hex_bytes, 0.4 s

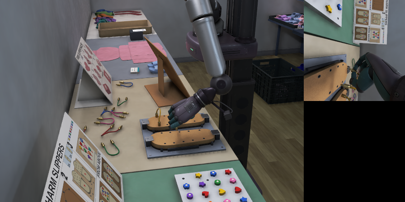R 54 590 1052, -49 74 46, -68 0 -73, 1, tips 18 35 106, 19 56 108, 7 45 62, -10 44 55, -22 42 50. Base. Camera 689, -2 42 91, 100 4 0

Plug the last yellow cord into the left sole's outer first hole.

7B58D9A4E800800800FFF7FF80F7F680C7F47F5800800800800800800800800800800800800
